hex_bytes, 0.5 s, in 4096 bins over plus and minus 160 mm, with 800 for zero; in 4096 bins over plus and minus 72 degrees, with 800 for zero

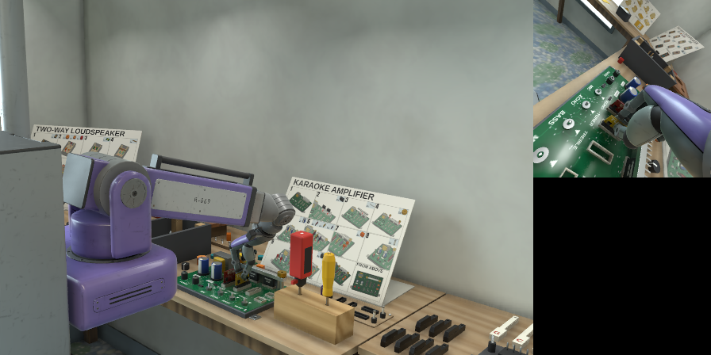R -52 589 1522, 0 100 0, -75 0 66, 0, tips 15 40 121, 23 52 120, 6 51 122, -8 28 64, -17 31 56. Base. Camera 646, 1 21 98, 100 -3 0

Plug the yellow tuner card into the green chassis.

800806870800800800FEE80C80E7FC800800800800800800800800800800800800800800800
